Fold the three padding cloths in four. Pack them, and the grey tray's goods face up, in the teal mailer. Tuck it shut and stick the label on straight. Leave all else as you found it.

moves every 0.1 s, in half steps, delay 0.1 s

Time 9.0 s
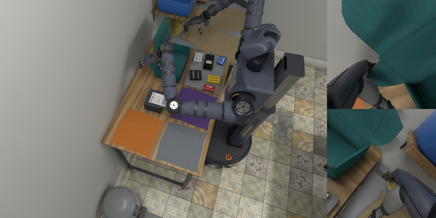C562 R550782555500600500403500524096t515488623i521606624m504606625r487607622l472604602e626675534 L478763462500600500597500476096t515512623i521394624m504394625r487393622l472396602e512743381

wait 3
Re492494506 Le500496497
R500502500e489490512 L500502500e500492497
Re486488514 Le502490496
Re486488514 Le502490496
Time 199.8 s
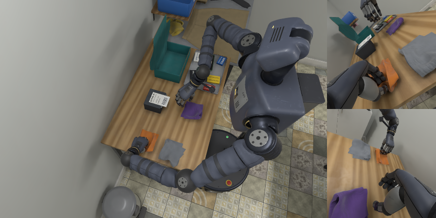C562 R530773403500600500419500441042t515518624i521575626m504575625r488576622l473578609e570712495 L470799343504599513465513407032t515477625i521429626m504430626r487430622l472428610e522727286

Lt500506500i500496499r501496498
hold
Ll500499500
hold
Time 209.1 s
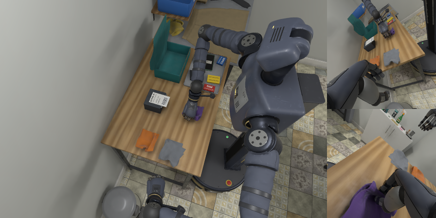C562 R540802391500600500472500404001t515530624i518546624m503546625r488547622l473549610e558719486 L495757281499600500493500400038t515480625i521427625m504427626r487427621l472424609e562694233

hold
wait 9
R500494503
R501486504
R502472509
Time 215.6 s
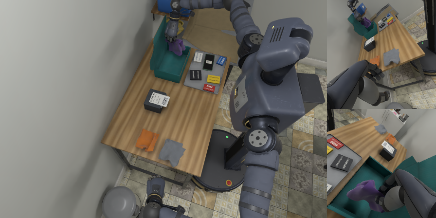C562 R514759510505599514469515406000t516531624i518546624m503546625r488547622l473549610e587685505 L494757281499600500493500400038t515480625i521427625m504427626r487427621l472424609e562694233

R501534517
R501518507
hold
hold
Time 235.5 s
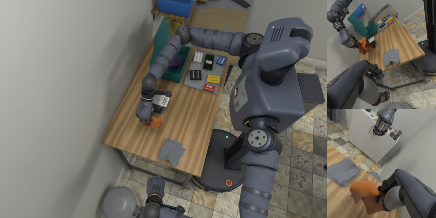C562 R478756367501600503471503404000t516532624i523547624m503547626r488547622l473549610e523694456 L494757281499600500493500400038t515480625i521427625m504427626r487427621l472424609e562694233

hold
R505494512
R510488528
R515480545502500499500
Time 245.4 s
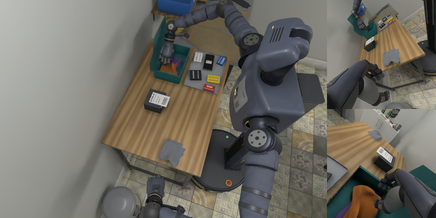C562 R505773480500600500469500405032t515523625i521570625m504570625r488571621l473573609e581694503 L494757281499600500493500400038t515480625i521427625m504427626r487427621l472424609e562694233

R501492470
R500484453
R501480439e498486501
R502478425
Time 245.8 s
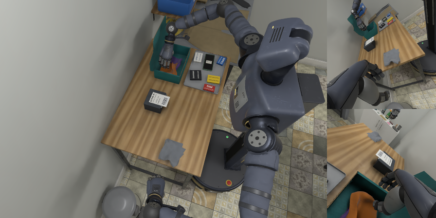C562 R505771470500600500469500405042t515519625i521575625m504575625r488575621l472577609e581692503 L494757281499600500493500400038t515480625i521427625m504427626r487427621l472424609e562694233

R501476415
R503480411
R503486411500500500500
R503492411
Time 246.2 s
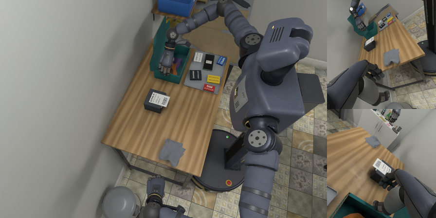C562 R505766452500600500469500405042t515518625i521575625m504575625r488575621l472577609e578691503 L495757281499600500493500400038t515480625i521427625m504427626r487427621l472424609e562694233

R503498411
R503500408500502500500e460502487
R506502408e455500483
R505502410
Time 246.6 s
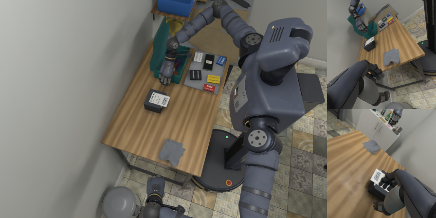C562 R506766432500600501468501405042t515518625i521575625m504575625r488575621l472577609e570692500 L494757281499600500493500400038t515480625i521427625m504427626r487427621l472424609e562694233

R506502408498502501500
R506502408
R506504408500502500500
R506506408
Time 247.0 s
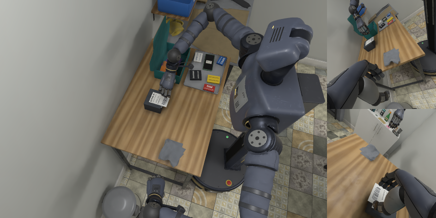C562 R507767412500600500467500405042t515518625i521575625m504575625r488575621l472577609e559694495 L494757281499600500493500400038t515480625i521427625m504427626r487427621l472424609e562694233

R506506408499502498500e439512460
R506506408e439514452
R505504410498504501500e442516450
R503506411
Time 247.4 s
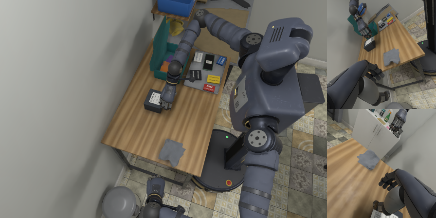C562 R508768393500600500466500406042t515518625i521575625m504575625r488575621l472577609e546697485 L494757281499600500493500400038t515480625i521427625m504427626r487427621l472424609e562694233

R503508411500502500500
R500508411500502500500
R499508409
R498510405500504500500
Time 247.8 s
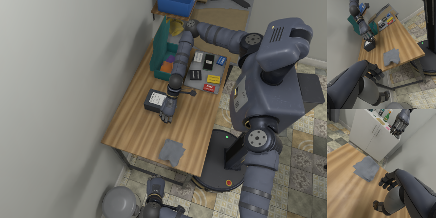C562 R507770373500600500465500406042t515518625i521575625m504575625r488575621l472577609e534704471 L494757281499600500493500400038t515480625i521427625m504427626r487427621l472424609e562694233

R497514400
R496520396498502501500e462530409
R496524396498502501500
R495526402500504503500
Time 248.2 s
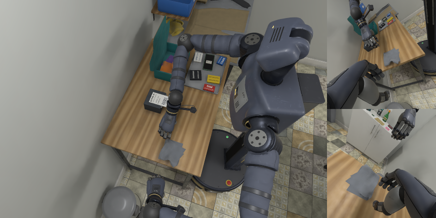C562 R506774351501600500463500407042t515518625i521575625m504575625r488575621l472577609e526711452 L494757281499600500493500400038t515480625i521427625m504427626r487427621l472424609e562694233

R495530407
R494534419500504500500
R496540433
R497548450498502501500
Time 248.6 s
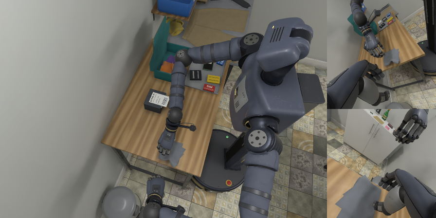C562 R505783332501600501460501408042t515518625i521575625m504575625r488575621l472577609e524718433 L494757280499600500493500400038t515480625i521427625m504427626r487427621l472424609e562694233

R497554466e509528458
R499562480e513528468
R500566487e516532473
R501558492e514528480
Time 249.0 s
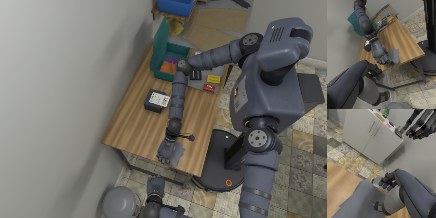C562 R505797327500600500460500408042t515518625i521575625m504575625r488575621l472577609e527724426 L494757281499600500493500400038t515480625i521427625m504427626r487427621l472424609e562694233

R500542497
R500522500
hold
hold
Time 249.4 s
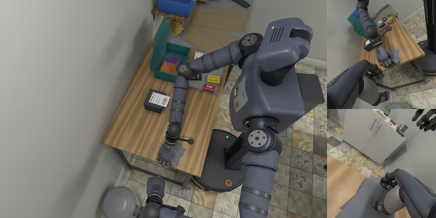C562 R505801327500600500460500408042t515518625i521575625m504575625r488575621l472577609e528727424 L494757281499600500493500400038t515480625i521427625m504427626r487427621l472424609e562694233

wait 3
R500502500
R500506500
R500508500
R500508500
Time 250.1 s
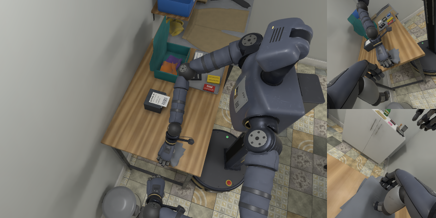C562 R504801327500600500460500408042t515518624i521575625m504575625r488575621l472577609e528727424 L494757281499600500493500400038t515480625i521427625m504427626r487427621l472424609e562694233

R501508502
Rt500501500
R500508503
hold
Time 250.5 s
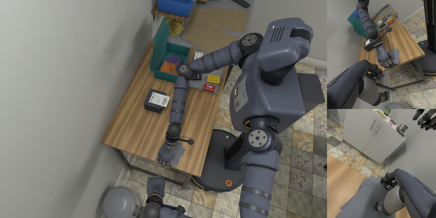C562 R504801327500600500460500408042t515518624i521575625m504575625r488575621l472577609e528727423 L495757281499600500493500400038t515480625i521427625m504427626r487427621l472424609e562694233

hold
Rt500504500i500496500m500496500r500496500l500495500
Rt500505500i500495500m500495500r500495500l500494500
Ri500495500m500495500r500495500l500494500
Rt500505500i500495500m500495500r500495500l500495500
Rt500505500i500495500m500495500r500495500l500495500
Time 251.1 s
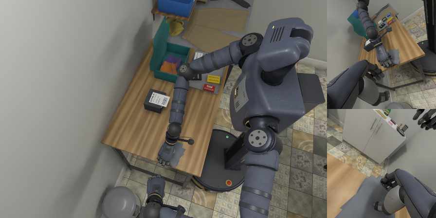C562 R505801327500600500460500408035t515520624i521569625m504569625r488570621l472570609e528727423 L495757281499600500493500400038t515480625i521427625m504427626r487427621l472424609e562694233

R500506500t500505500i500495500m500495500r500495500l500495500
Rt500501500i500495500m500495500r500495500l500495500
Ri500494500m500495500r500495500l500495500
Ri500494500m500495500r500495500l500495500
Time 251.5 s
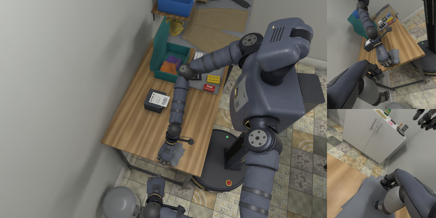C562 R505801327500600500460500408028t515520625i521562626m504563625r488563622l472564609e528727423 L495757281499600500493500400038t515480625i521427625m504427626r487427621l472424609e562694233

Ri500494500m500495500r500495500l500495500
Ri500494500m500495500r500495500l500495500
Ri500494500m500495500r500495500l500495500
Ri500494500m500495500r500495500l500495500
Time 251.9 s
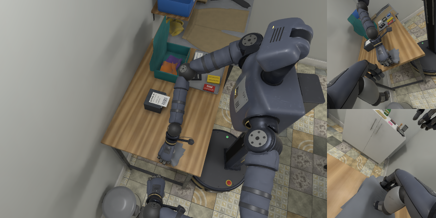C562 R505801327500600500460500408022t515520625i521556626m504557626r488558622l472558609e528727423 L495757281499600500493500400038t515480625i521427625m504427626r487427621l472424609e562694233

R498508501i500494499m500494500r500495500l501495500
Ri500493498m500494500r500495500l501495500
Rm500494500r500495500l500495500
Rt500509499i499498499m500499499r500494500l500496500
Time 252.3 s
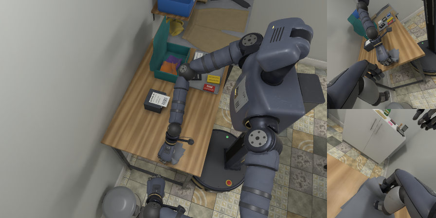C562 R504801327500600500460500408014t515520625i521548625m504549626r487551622l472551609e528727423 L495757281499600500493500400038t515480625i521427625m504427626r487427621l472424609e562694233

R500506503t501519497i499495498m500498498
Rt502527493i499491496m500496497
Rt502525492i499489495m500494497
R501506502t502520494i498489495
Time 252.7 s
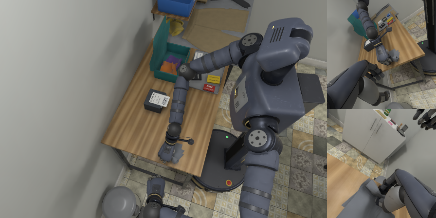C562 R504802327500600500460500408000t516532623i523546624m504548624r487547622l472549609e528727423 L494757281499600500493500400038t515480625i521427625m504427626r487427621l472424609e562694233

R501506502m501494498
R501508502t502520494m501493498
R501508502t501521493i495490495
hold
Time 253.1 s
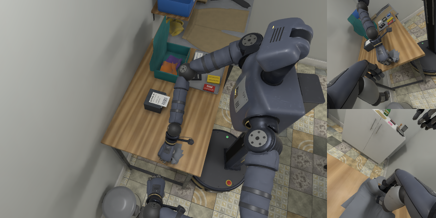C562 R504802327500600500460500408000t516533623i525546624m504547625r487547622l472549609e528727423 L495757281499600500493500400038t515480625i521427625m504427626r487427621l472424609e562694233

hold
hold
hold
R501506502
hold
R501508502
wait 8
R501506502
hold
hold
R501494504
R504484507
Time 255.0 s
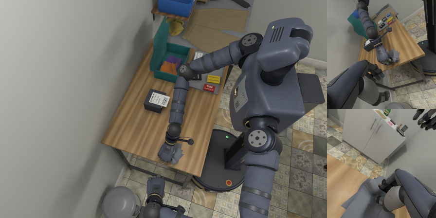C562 R504801327500600500460500408000t516533623i525546624m504548626r487547622l472549609e528727424 L495757281499600500493500400038t515480625i521427625m504427626r487427621l472424609e562694233

R503468510500502500500t502521493
R503454513
R504442520
R505436525
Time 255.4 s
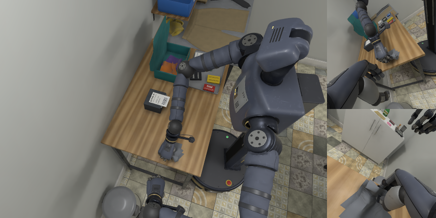C562 R505792330500600500459500409000t515535623i526546624m504547626r487547622l472549609e527724429 L494757281499600500493500400038t515480625i521427625m504427626r487427621l472424609e562694233

R508434528
R509436529500498497500e484460537
R507438533e485458539
R507440536500498500500e490458540
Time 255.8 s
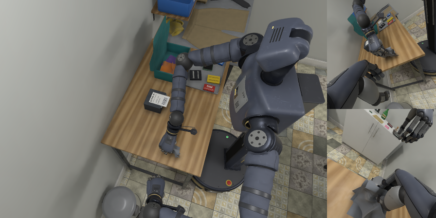C562 R507778336500600500460500408000t515535623i526546624m504547626r487547622l472549609e524716438 L494757281499600500493500400038t515480625i521427625m504427626r487427621l472424609e563694233

R508442538500496500500e494462539
R505444540504496499500
R499446543
R496448545503498497500
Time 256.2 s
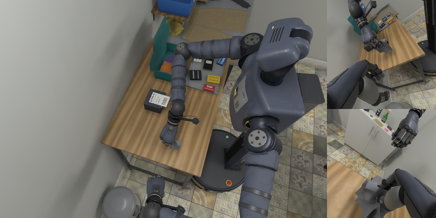C562 R508766345500600502462502408000t515535623i526546624m504547626r487547622l472549609e523708446 L494757281499600500493500400038t515480625i521427625m504427626r487427621l472424609e562694233

R493452545503496497500
R492460541
R495472531502498499500
R497480521
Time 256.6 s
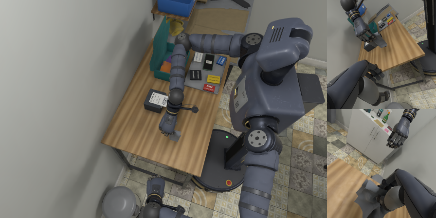C562 R507757353501600503463503407000t515535623i526546624m504547626r487547622l472549609e524701454 L494757281499600500493500400038t515480625i521427625m504427626r487427621l472424609e562694233

R498490510
hold
hold
R500500500
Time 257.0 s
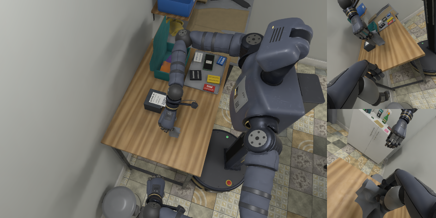C562 R506756355502600503464503407000t515535623i526546624m504547626r487547622l472549609e524700455 L494757281499600500493500400038t515480625i521427625m504427626r487427621l472424609e562694233

hold
hold
hold
R499496514
R499492530
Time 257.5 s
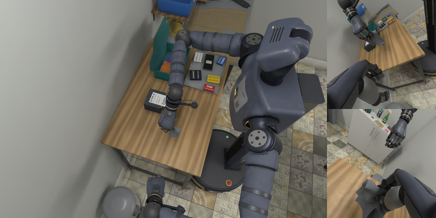C562 R506756356502600503464504407000t515535623i526546624m504547626r487547622l472549609e524700456 L494757280499600500493500400038t515480625i521427625m504427626r487427621l472424609e562694233

R500484547
R501478562503498500500
R501476578e532470565
R500474587502498499500
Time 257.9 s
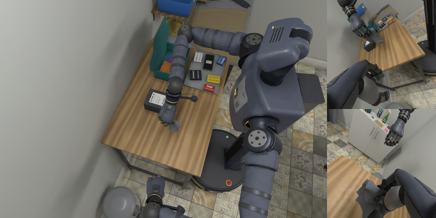C562 R506752366501600504464504407000t515535623i526546624m504547626r487547622l472549609e530696467 L494757281499600500493500400038t515480625i521427625m504427626r487427621l472424609e562694233

R500476589
R500480589502498499500
R501488591
R499492592502498499500
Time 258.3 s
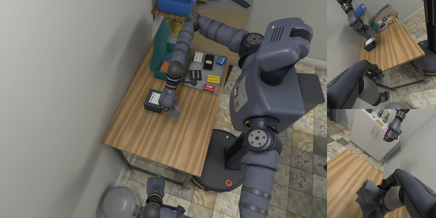C562 R506748385502600505465505406000t515535623i526546624m504547626r487547622l472549609e542692483 L494757281499600500493500400038t515480625i521427625m504427626r487427621l472424609e562694233

R499496592503498500500
R498496591e561486548
R498498591503500497500e562484545
R497498592503500497500
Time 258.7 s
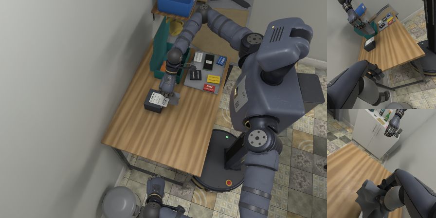C562 R506747405501600506466506406000t515535623i526546624m504547626r487547622l472549609e556690494 L494757281499600500493500400038t515480625i521427625m504427626r487427621l472424609e562694233

R496498595
R496498595
R498498593504498499500
R499498592
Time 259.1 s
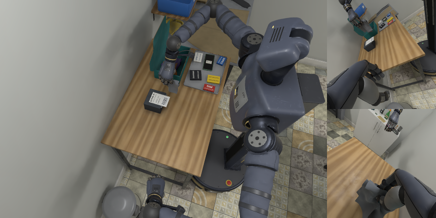C562 R506746428502600508467508406000t515535623i526546624m504547626r487547622l472549609e569689500 L494757281499600500493500400038t515480625i521427625m504427626r487427621l472424609e562694233

R499500592
R499500592502500499500
R501498594
R502500592503500497500
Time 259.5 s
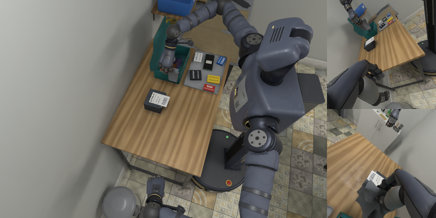C562 R506746446503600509467509406000t515535623i526546624m504547626r487547622l472549609e579688504 L494757281499600500493500400038t515480625i521427625m504427626r487427621l472424609e562694233

R504500591504500499500
R504500591
R506502594503498500500
R508504596
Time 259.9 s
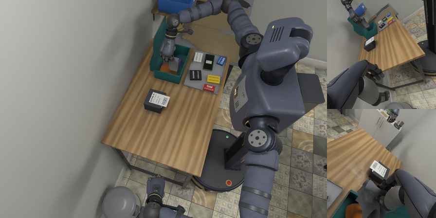C562 R508746468503599511468511406000t515535623i526546624m504547626r487547622l472549609e586687505 L494757281499600500493500400038t515480625i521427625m504427626r487427621l472424609e562694233

R508506596503500497500
R506510594503500497500
R508512590504500499500
R511514587
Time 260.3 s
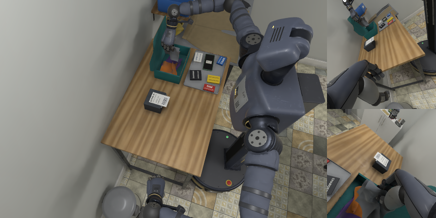C562 R509748486504599512468512406000t515535623i526546624m504547626r487547622l472549609e589687505 L494757281499600500493500400038t515480625i521427625m504427626r487427621l472424609e562694233

R515520582503498500500e501496502
R518530577e498498501
R514540566e494504500
R513546555
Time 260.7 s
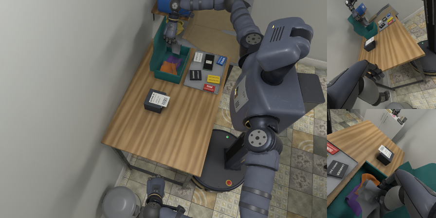C562 R513753504504599513469514406000t515535623i526546624m504547626r487547622l472549609e589687505 L495757281499600500493500400038t515480625i521427625m504427626r487427621l472424609e562694233

R508540538
R506530526
R503516513
hold
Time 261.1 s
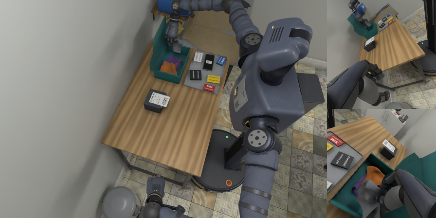C562 R514761511504599513469514406000t515535623i526546624m504547626r487547622l472549609e587689505 L494757281499600500493500400038t515480625i521427625m504427626r487427621l472424609e563694233

hold
hold
hold
hold
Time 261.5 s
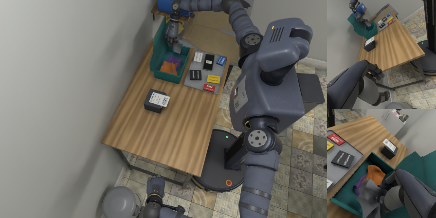C562 R514761511504599513469514406000t515535623i526546624m504547626r487547622l472549609e587689505 L494757281499600500493500400038t515480625i521427625m504427626r487427621l472424609e563694233

hold
R501506502
R501516504502502499500
R501526504503502497500
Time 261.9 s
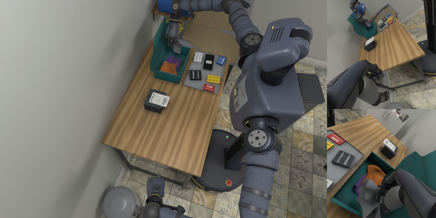C562 R515763512504599514468515406000t515535623i526546624m504547626r487547622l472549609e587689505 L495757281499600500493500400038t515480625i521427625m504427626r487427621l472424609e562694233

R498534501
R496540493503500500500
R494542484504500499500
R492540475
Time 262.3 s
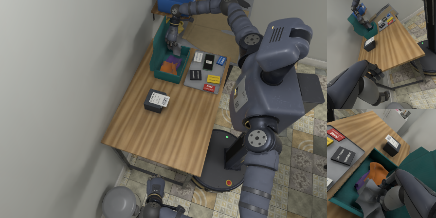C562 R514771511506599516468517407000t515535623i526546624m504547626r487547622l472549609e585691504 L494757281499600500493500400038t515480625i521427625m504427626r487427621l472424609e562694233

R490538469
R489534465503500500500
R490532464
R489530462
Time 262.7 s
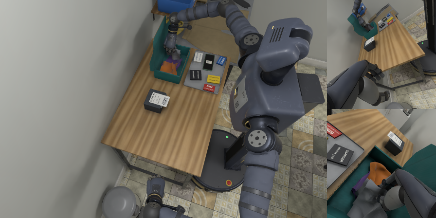C562 R511779503506598518468519407000t515535623i526546624m504547626r487547622l472549609e582694504 L494757281499600500493500400038t515480625i521427625m504427626r487427621l472424609e562694233

R489530462502500499500
R489530462
R489530462503500500500e485504494
R490530464e482504494
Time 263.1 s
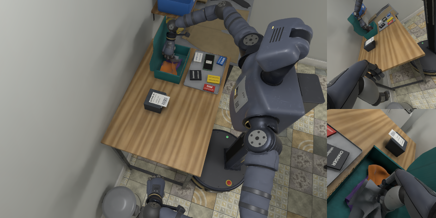C562 R509785496507598519468520407000t515535623i526546624m504547626r487547622l472549609e579696502 L494757281499600500493500400038t515480625i521427625m504427626r487427621l472424609e563694233

R490528464
R493528467502500499500
R492524472
R493518480
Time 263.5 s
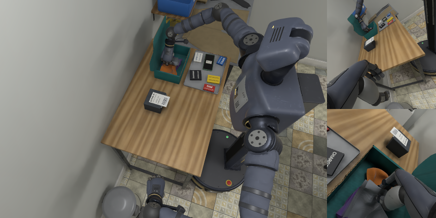C562 R507791488507598520468522408000t515535623i526546624m504547626r487547622l472549609e575698501 L494757281499600500493500400038t515480625i521427625m504427626r487427621l472424609e562694233

R495514488
R498508494
hold
R500498500
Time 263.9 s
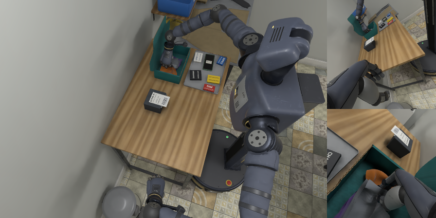C562 R506793487507598520468521408000t515535623i526546624m504547626r487547622l472549609e574699500 L494757281499600500493500400038t515480625i521427625m504427626r487427621l472424609e562694233

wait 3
Rt502516494i494493497m500496497r500503500l499502500
Rt501504498i496503500m499509500r499511501l498510501
Rt501489501i497520501m500521500r500520501l499522501
Rt501483502i499525501m500524501r500521500l501523500
Rt501483502i499522500m501517500r501513499
